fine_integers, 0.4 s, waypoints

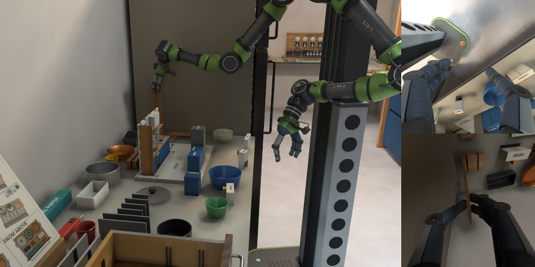R 653 -502 259, 30 -8 -95, 27 96 0, 0, tips 0 -8 145, 12 8 146, -12 8 146. L 173 220 150, 0 0 -100, 87 49 0, 65, tips 0 42 145, 12 -40 146, -12 -41 147. Base. Camera 597 1382 640, -9 -94 -32, -100 10 0
65348,-50162,25926,3784,28019,-600,0,0,-822,14464,1151,810,14635,-1151,826,14615,17334,22031,14959,-15863,-27096,-30,6473,0,4160,14528,1152,-3994,14648,-1151,-4051,14672,0,0,0

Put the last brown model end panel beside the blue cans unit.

65332,-50143,26381,3783,28039,-598,0,0,881,13594,1152,-617,13997,-1151,-528,13992,17319,22120,14889,-16017,-27037,54,6486,0,4186,14529,1152,-4005,14652,-1152,-4026,14619,19,13,2
